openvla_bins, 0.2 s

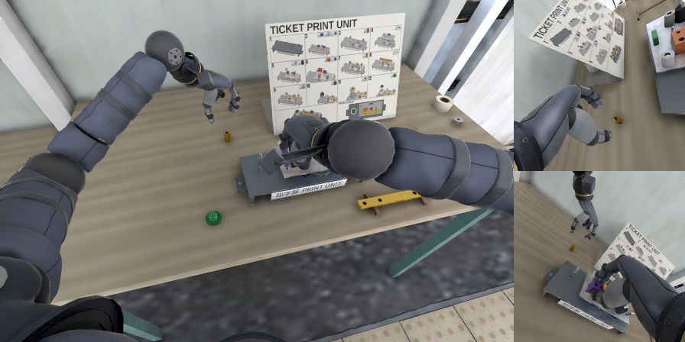R 70 -31 510, -7 43 90, -23 -88 40, 13, tips 15 33 124, 24 60 125, 7 62 125, -10 42 56, -22 42 51. L -94 -158 677, 0 63 77, -73 53 -44, 52, tips 15 -13 124, 24 -80 125, 6 -80 126, -10 -40 66, -21 -40 59. Base. Head 18 50. Camera 1378, 1 -63 -77

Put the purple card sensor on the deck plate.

153 103 136 127 129 129 1 128 128 128 128 128 128 128 128 128 128 128 128 128 128 128 128 128 128 128 128 128 140 128 128 128 128 128 128 128 128 128 128 128 128 128 128 128 128 128 128 128 128
